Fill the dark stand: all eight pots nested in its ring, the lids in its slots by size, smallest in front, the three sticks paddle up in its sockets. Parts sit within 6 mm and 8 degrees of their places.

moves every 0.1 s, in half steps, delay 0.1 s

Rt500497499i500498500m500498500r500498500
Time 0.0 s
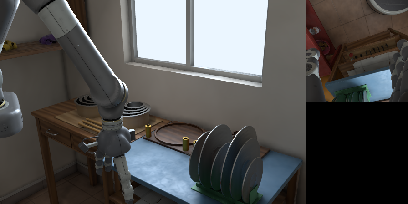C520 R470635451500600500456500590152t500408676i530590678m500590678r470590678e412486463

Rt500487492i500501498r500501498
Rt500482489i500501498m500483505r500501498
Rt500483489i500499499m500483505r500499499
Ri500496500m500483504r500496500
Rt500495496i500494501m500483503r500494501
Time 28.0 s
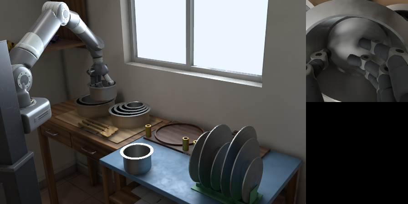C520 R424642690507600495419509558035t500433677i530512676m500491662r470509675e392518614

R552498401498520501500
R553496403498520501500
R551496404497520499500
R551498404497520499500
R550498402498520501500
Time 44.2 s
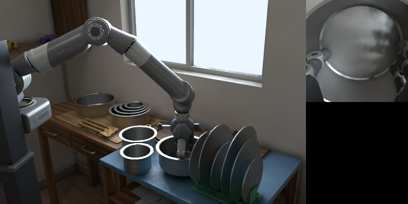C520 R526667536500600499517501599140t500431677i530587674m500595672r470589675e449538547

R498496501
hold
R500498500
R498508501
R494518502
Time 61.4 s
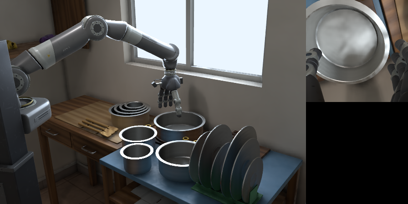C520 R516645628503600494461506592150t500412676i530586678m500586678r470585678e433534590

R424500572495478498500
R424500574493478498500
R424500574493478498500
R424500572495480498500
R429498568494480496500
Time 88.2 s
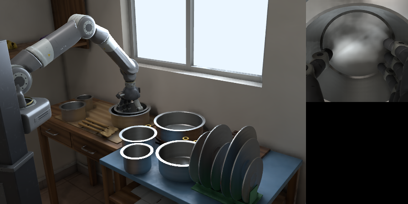C520 R465671669500600500433500574112t500435678i530562680m500571679r470561680e419537609

Rt500475493m500516496
R500496500
R500486500
R500468500
R500440500
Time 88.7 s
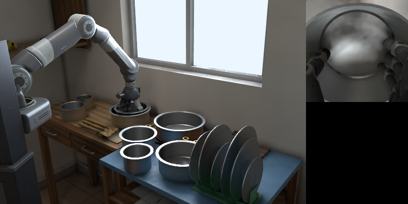C520 R465669669500600500433500574118t500430678i530562680m500571679r470561680e419535608

R500414500
R498398505e471446483
R489400512500498500500
R467426533500492500500
R449454554500488500500
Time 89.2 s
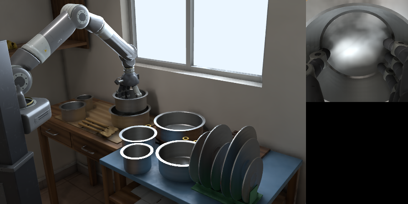C520 R463646671500600501432500573118t500430678i530562680m500571679r470561680e412523604

R434480572498484501500
R430492578498482501500
R427498577500484500500
R427496577502484499500
R427498577500482500500
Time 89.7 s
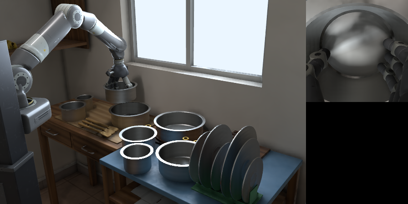C520 R445642691500600500422500562118t500430678i530562680m500571679r470561680e404527614

R428500579500482500500
R432508573500484500500
R438520564502486499500
R460546544502490499500
R480568522
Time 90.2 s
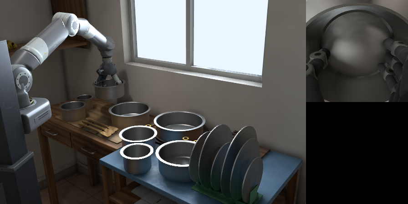C520 R427646710500600500413500549118t500430678i530562680m500571679r470561680e397539625

R496580506
R500576500
R499558498
R502534499
R502512499
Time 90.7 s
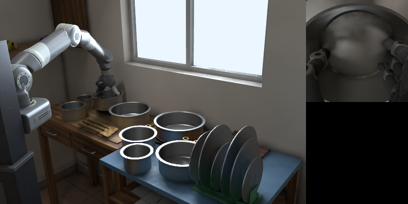C520 R425665712500600500413500549118t500430678i530562680m500571679r470561680e398550629

hold
hold
R500498500
R500500500
R500510500501500502500
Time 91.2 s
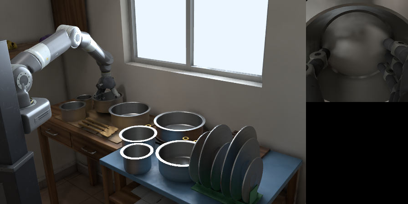C520 R425666712500600500413500549118t500430678i530562680m500571679r470561680e398550629

R500520500
R502524499
R500518500
R499508498
hold
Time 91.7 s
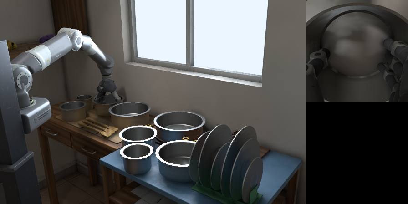C520 R425672712500600500413499549118t500430678i530562680m500571679r470561680e399554630

hold
Rt500499498i500501498m500499499r500502498
Rt500512497i500493498m500491499r500494498
Ri500493498m500491499r500493498
Rt500508498i500490499m500490499r500490499
Rt500505499i500488500m500489500r500489500
Rt500505500i500488500m500488500r500488500
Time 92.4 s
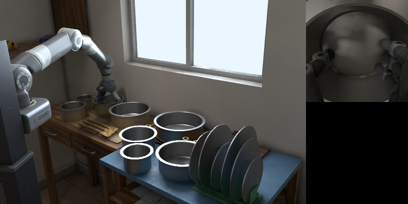C520 R425671712500600500413500549095t500442676i530551678m500560678r470551678e398554630

R500504500t500507500i500488500m500488500r500488500
Rt500508500i500495500m500488500r500495500
Rt500511500i500495500m500488500r500496500
Rt500512500m500490500
R500494500t500510500m500495500r500498500
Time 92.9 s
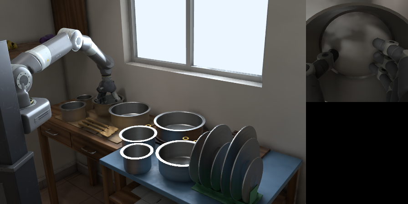C520 R425672712500600500413500549066t500452676i530539678m500542678r470539678e399554630

R500484500t500505500m500497500
R500466500i500499500r500498500
R499440498t500510498i500494499m500493499r500494499
R499418498t500503500i500499500m500499500r500499500
R504408494t500501500i500501500r500501500
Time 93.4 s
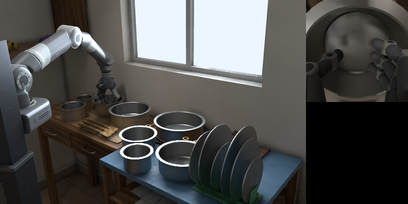C520 R425662711500600501413499549049t500462675i530535678m500535678r470535678e398546627

R515416482498502501500
R535444460498508501500t500498500
R552474437498514501500
R562494425498516501500
R567500419500516500500
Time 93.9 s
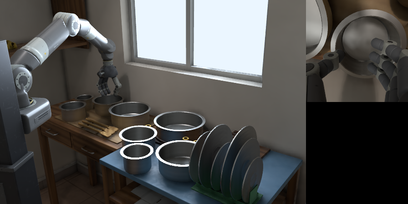C520 R434647701500600500416499555052t500461676i530537678m500537678r470536678e402532618

R567504419500516500500
R567502419500518500500
R567504419498516501500
R566502422498516501500
R561502425500516500500
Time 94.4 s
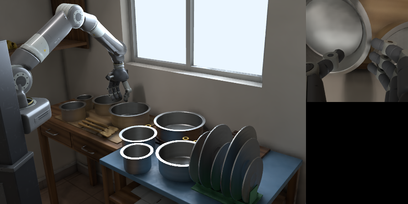C520 R452648679499600500426499567052t500461676i530537678m500537678r470536678e410524607

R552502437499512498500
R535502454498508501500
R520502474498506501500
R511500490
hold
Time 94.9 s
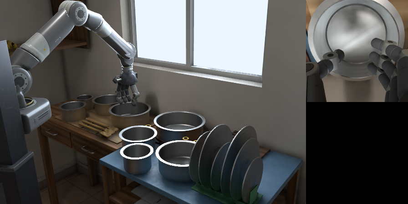C520 R463648666499600500433499574052t500461676i530537678m500537678r470536678e414522602

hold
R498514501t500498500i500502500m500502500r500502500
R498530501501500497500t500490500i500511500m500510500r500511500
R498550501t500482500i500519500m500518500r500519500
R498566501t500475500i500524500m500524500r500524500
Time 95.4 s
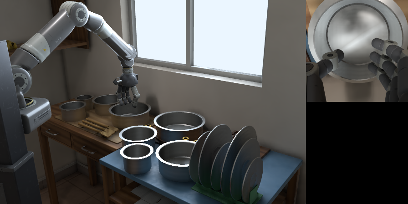C520 R463652666500600500433500574063t500456676i530542678m500542678r470542678e415525604

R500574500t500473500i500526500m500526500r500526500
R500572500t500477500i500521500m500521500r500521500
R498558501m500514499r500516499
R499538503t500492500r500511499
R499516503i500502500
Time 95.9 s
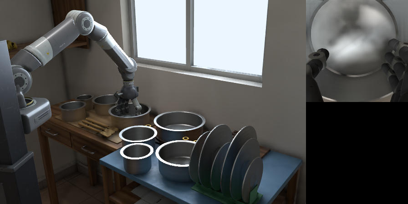C520 R463670666500600500433500574126t500425676i530574678m500574678r470573679e419535608

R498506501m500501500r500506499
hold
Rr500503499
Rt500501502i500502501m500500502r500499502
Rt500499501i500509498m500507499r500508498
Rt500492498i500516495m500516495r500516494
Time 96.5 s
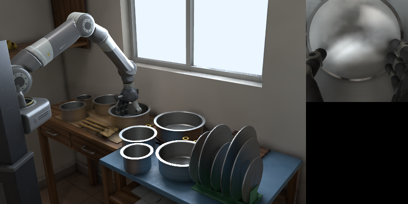C520 R463672666500600500433500574130t500423677i530577679m500576679r470579679e419535608

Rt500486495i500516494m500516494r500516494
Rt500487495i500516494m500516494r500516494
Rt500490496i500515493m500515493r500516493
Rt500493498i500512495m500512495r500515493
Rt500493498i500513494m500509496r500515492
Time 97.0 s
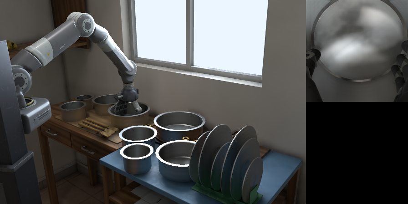C520 R463672666501600500433500574152t500412673i530597672m500600670r470594674e418535608

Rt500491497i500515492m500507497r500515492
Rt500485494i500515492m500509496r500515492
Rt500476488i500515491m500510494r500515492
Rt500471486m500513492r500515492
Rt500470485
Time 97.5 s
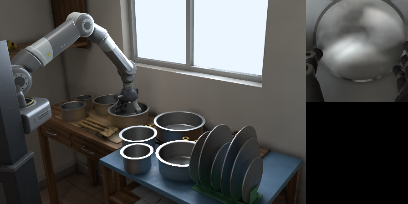C520 R462672666501600499432501574152t500414676i530599671m500603669r470595673e418535609

R501496497
R500484500
R500466500
R502436499
R505410496
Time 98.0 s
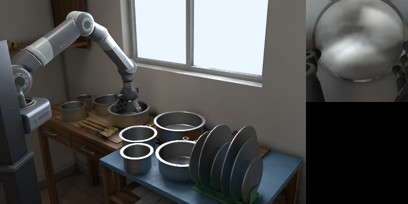C520 R463667666501600500433500574152t500411676i530598672m500602670r470595673e417531606

R523398486
R538404470
R562430453498510501500
R575456444498520501500
R585480436498522501500
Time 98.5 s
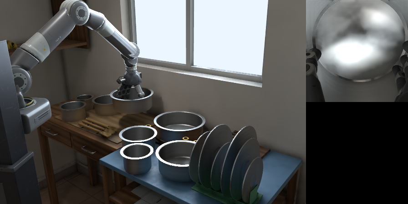C520 R473645658501600500436501577152t500411676i530598672m500602670r470595673e418521597

R589492434500520500500
R589498433500520500500
R587496433500518500500
R587496433499516498500
R587496433499518498500
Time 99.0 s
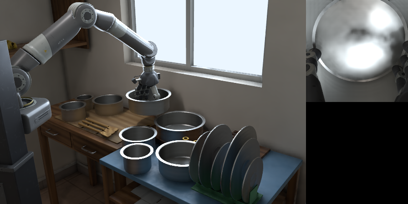C520 R497644640500600500452500588152t500411676i530598672m500602670r470595673e428526589

R587496433500518500500
R587496435500516500500
R587498435499516498500
R580498440499516498500
R563500450499514498500
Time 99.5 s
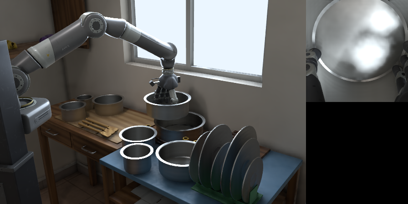C520 R521644622500600499467501594152t500411676i530598672m500602670r470595673e440538583

R545504465499512498500
R527512480
R515518488
R506512494
hold
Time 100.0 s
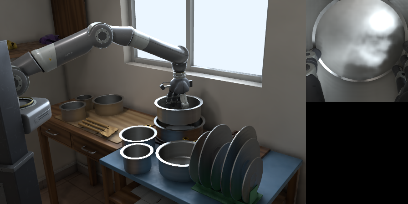C520 R531647615501600498473502596152t500411676i530598672m500602670r470595673e444545581

hold
hold
R499510503
R499528503503500501500
R498552501
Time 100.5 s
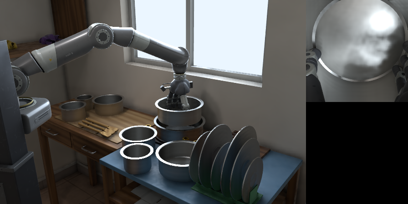C520 R531649615501600499473501596152t500411676i530598672m500602670r470595673e444547581

R501566497500500500500
R499570498
R500562500
R498542501
R500524500
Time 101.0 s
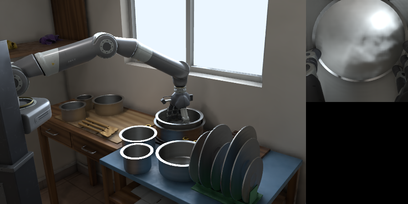C520 R531667615500600499473501596152t500411676i530598672m500602670r470595673e447557582

R498508501
hold
hold
hold
Rt500504500i500481506m500478508r500484505
Rt500511500
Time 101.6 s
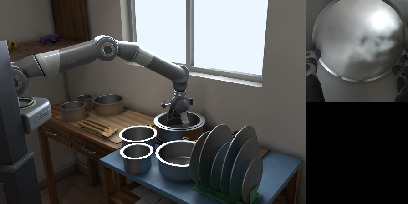C520 R531669615501600499473501596152t500410675i530596672m500600671r470593674e448558582

Ri500482506m500479508r500484505
R499504498i500489503m500488503r500491502
Rt500501502m500495502r500496501
Rt500508504i500490502m500490502r500491502
Rt500497500i500499500m500497500r500499500
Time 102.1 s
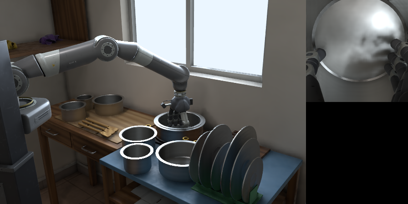C520 R531669615501600499473501596132t500421678i530575679m500576679r470575679e448558582

Rt500499498m500499499
Rt500499497
R500492500t500509498i500493499m500493499r500493499
R500478500t500512500i500489500m500489500r500489500
R500454500t500512500i500489500m500489500r500489500
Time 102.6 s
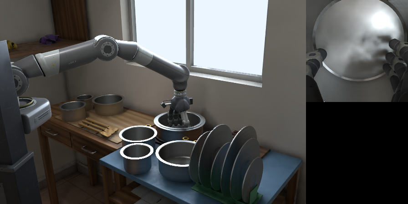C520 R531667615501600499473501596117t500428676i530568678m500569678r470569678e447556581

R498428501t500508500i500495500m500495500r500495500
R499408496t500498500i500499500m500499500r500499500
R497406486t500505501i500494500m500494500r500494500
R497426463500504500500t500501500i500499500m500498500r500498500
R495460432501512502500i500499500
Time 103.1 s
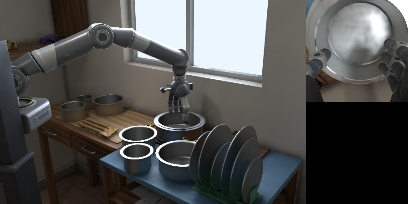C520 R530646612501600500474501597103t500434677i530561678m500561678r470561678e443541578

R495486408501518502500t500511500i500495500m500495500r500495500e492456467
R496496398501518502500t500501499i500501500m500501500r500501500e494460464
R494498394498518501500e497464455
R493500390500518500500e497468450
R491500391501518502500
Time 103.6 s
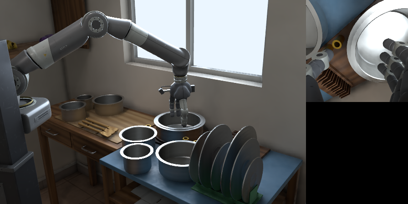C520 R529644584501600500491500600101t500436676i530562678m500561678r470562678e442530567

R491498391501518502500
R494498392500518500500
R495500389498518501500
R494500394500518500500
R492502399500518500500
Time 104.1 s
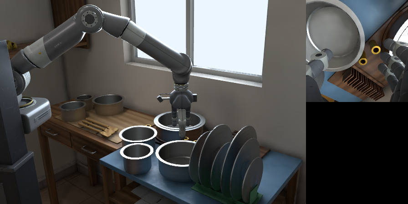C520 R527644554500600500508500600102t500436676i530562678m500561678r470562678e441525554

R493506409500516500500
R495514427500512500500
R498522452498508501500
R498526475
R499522492500500500500
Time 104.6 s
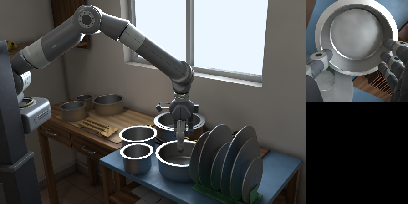C520 R526648537500600500518500598102t500436676i530562678m500561678r470562678e443526546

R499512498
hold
hold
R500512500
R500528500
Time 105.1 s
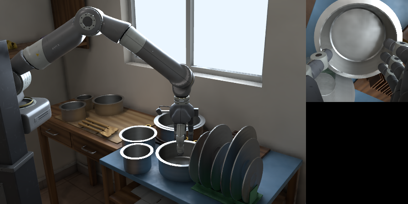C520 R526651537500600500518500598102t500436676i530562678m500562678r470562678e443528546

R500550500498500501500
R500564500
R500572500
R498570501
R498554501
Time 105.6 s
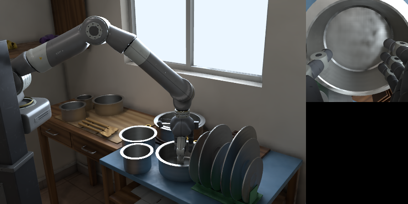C520 R526668537499600500518501598102t500436676i530562678m500562678r470562678e449538546

R500536500
R500516500
R500504500
hold
hold
Rt500502503i500506501m500506501r500507501
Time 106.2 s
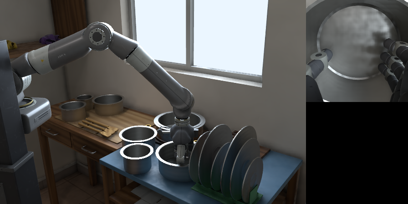C520 R526673537500600500518500598102t500436676i530562678m500562678r470562678e450541545

Rt500500503i500511499m500511499r500511499
Rt500492500i500516497m500516497r500516497
Rt500484497i500516496m500516496r500516496
Rt500484497i500516496m500516496r500516496
Rt500487498i500516495m500516495r500516495
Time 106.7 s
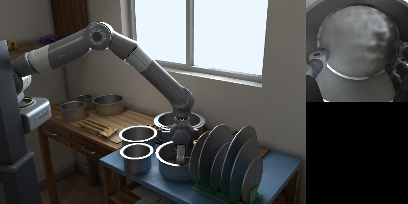C520 R526673536500600499518501598134t500424676i530581675m500582675r470582675e450541545

Rt500491498i500516494m500514495r500516494
Rt500490498i500516494m500511496r500516494
Rt500484495m500509497
Rt500477492i500516494m500510496r500516494
Rt500476491i500516493m500512494r500516493
